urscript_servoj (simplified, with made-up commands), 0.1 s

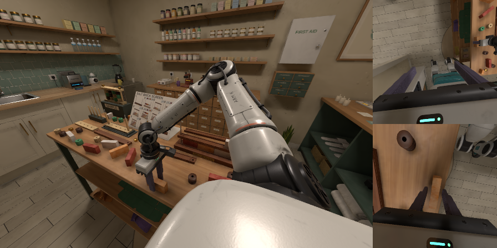R joints -47 124 23 116 -79 55 -139, 390 -339 35, 0 0 -100, -4 100 0, 47. L joints 162 9 -126 67 -21 108 -135, 363 85 492, 0 0 -100, 0 -100 0, 128. Torso joints 387. Base. Head -63 29. Camera 111 -81 523, 40 -78 -48, -89 -45 0
right: servoj([-0.8182, 2.1710, 0.4019, 2.0191, -1.3842, 0.9606, -2.4333])
right: rq_move(161)
left: servoj([2.8190, 0.1655, -2.2018, 1.1705, -0.3747, 1.8836, -2.3614])
left: rq_move(0)
set_torso([0.387])
set_base([0.000, 0.000, 0.0000])
set_head([-1.0987, 0.4996])

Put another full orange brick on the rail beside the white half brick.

right: rq_move(240)
